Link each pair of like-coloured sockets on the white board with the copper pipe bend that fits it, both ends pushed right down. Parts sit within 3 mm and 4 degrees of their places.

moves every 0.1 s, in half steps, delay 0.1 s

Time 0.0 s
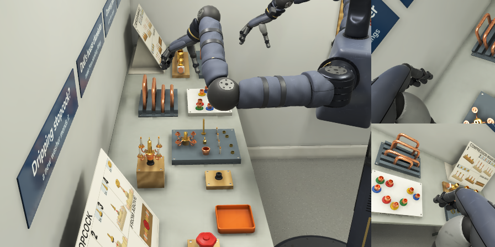C529 R573663716500600500409500542096t515488623i521606624m504606625r487607622l472604602e672601728 L496653623500600500591500458096t515512623i521394624m504394625r487393622l472396602e527639539

hold
Rm500498500
Ri498500500m500481499r500489501l500498501
Ri496500500m500456485r500458494l502476507
Ri495500500m502446462r502437467l506446496
Rm502461457r503452448l507440467
Ri498500500m502484471l505464455
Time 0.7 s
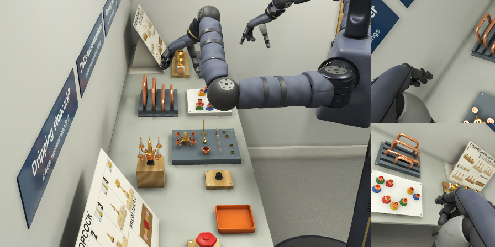C529 R573663716500600500409500542075t515488623i516605624m505551598r489548600l476560604e672601728 L496653623500600500591500458096t515512623i521394624m504394625r487393622l472396602e527639539

Rl501491467
Rm500499494l500501485
Rm500500495r500500498l500501496
Rr500500496l500501497 B500500503
Rr500500498 B500500511
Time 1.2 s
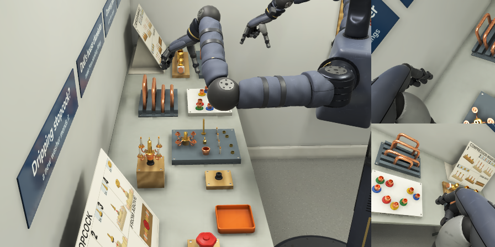C529 R573663716500600500409500542072t515488623i515606624m506543575r490540569l479539561e672601728 L496652622500600500591500458096t515512623i521394624m504394625r487393622l472396602e527639539

Rr500500498 B500500523
L498500496 B500500536
R496498495 B500500546
B500500554
L500500496 B500500562
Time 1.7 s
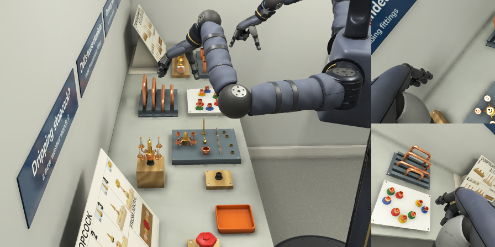C529 R559663706500600500405500530072t515488623i515606624m506543574r490540567l478539559e659601730 L494652604500600500595500470096t515512623i521394624m504394625r487393622l472396602e533639527

B500500568
B500500573
R499500498 B500500576
B500500578
B500500577
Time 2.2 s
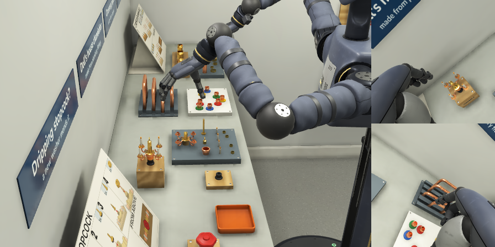C529 R533663678500600500400500503072t515488623i515606624m506543574r490540567l478539559e624601728 L499652562500600500600500496096t515512623i521394624m504394625r487393622l472396602e556639500

B500500575
B500500571
B500500565
B500500558
R501500502 B500500550
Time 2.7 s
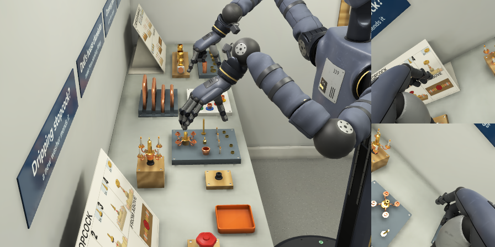C529 R516663644500600500403500477072t515488623i515606624m506543574r490540567l478539559e589601716 L514653524500600500597500523096t515512623i521394624m504394625r487393622l472396602e587639479

B500500540
R502500504 B500500529
L499500503 B500500518
R502500504 B500500508
R502500504 L498500505
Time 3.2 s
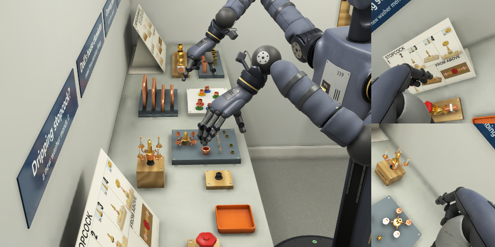C529 R511663629500600500406500465072t515488623i515606624m506543574r490540567l478539559e574601707 L524653508500600500594500535096t515512623i521394624m504394625r487393622l472396602e604639471

hold
hold
hold
hold
R492504518500502500500t500508502i500492502
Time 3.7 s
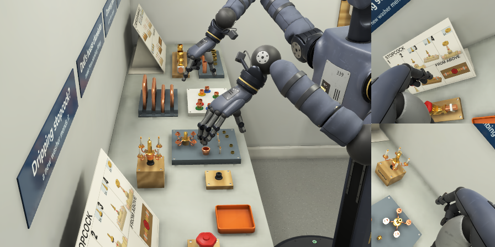C529 R511663629500600500406500465072t515488623i515606624m506543574r490540567l478539559e573601708 L524653509500600500594500535096t515512623i521394624m504394625r487393622l472396602e604639472

R484508539500504500500t500512502i500489502
R473510565499506503500t500511501i500487501
R463512584499510503500t500510500i500489500
R461516594501510502500t500509499i500490499
R460516597501510502500t500510500i500489500
